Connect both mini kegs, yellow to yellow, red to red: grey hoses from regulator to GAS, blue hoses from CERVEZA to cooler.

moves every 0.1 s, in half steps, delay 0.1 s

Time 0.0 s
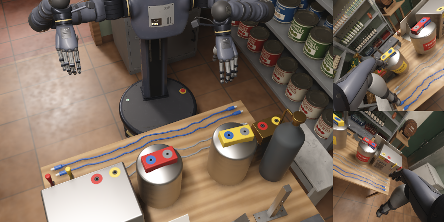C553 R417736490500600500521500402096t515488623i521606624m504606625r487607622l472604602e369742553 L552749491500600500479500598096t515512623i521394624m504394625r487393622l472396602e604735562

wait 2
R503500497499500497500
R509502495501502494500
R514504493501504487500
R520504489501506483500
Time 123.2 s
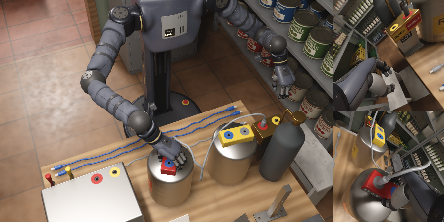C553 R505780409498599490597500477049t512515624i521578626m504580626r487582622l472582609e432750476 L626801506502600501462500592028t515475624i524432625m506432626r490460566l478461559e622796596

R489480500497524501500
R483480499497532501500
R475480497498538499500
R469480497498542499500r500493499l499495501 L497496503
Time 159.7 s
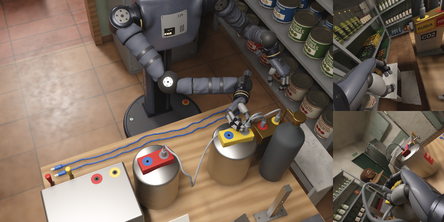C553 R575771439536500407407499464012t515533624i524559626m508560626r490543556l478541551e504780502 L627807520493597478428510568028t515475624i524431625m507431625r490460566l479461560e609806616

R500492500t502513496i499495498m498495497r500498504l501498502e497496497
R500492500t501499500i500504499m499503499r500497508l501498505e498492495
R498492499500498500500t501495500i500507499m499506499r500498505l501498507
R498490499505496502500i500506500r500499504e493490486
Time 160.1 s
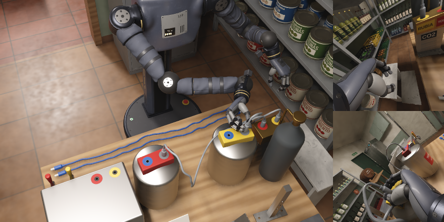C553 R575771439536501407407499464015t514532624i524562625m507563625r490540561l479539555e504781502 L628808520493597478428510568028t515475624i524431625m507431625r490460566l479461560e609806616

R498490499512496508500t501495500i500504500r500500504e489482480
R496488498520492513500t500498500i500501500r500500504e484476471
R499486497526490516500r500500505l500500501e482468468
R499484497528488517500t500501500r500501504e483466468
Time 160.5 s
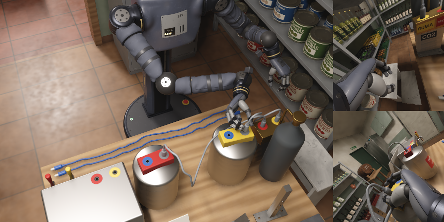C553 R575769439540514410409497459024t515527624i524566625m506566625r490540566l479539559e502777497 L627808520493597478428510568028t515475624i524431625m507431625r490460566l479461560e609806616

R498484499529488518500e486464472
R498484499529488518500r500500499e487462475
R499484497528488517500r500500498e489456475
R500486496528488517500e492456479
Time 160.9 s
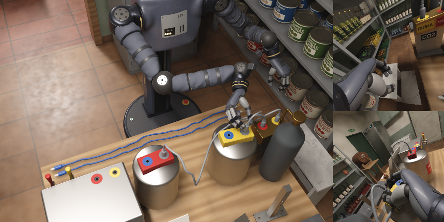C553 R575766439545538419413496450024t515528624i524566625m506566625r490540568l479539560e499769491 L627807520493597478428510568028t515475624i524431625m507431625r490460566l479461560e609806616

R501486498528488517500r500500499e496450480
R499488497529488518500r500500499e495450482
R500490496529488518500e495454487
R500492496529488518500e500454491
